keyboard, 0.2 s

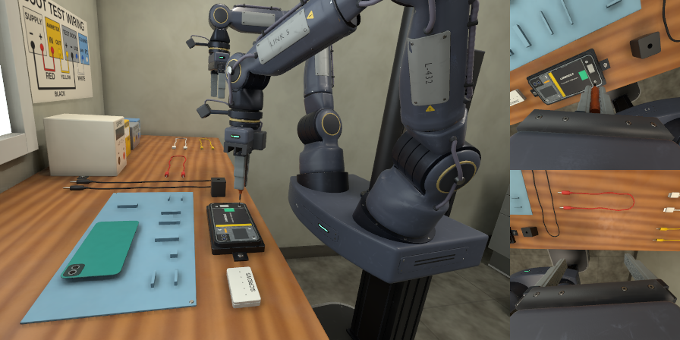R -123 15 942, 0 100 0, -32 0 95, 110. L -17 189 569, 0 100 0, 25 0 97, 14. Camera 1085, 2 27 96, 100 -7 0

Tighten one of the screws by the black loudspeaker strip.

L> e2 x13
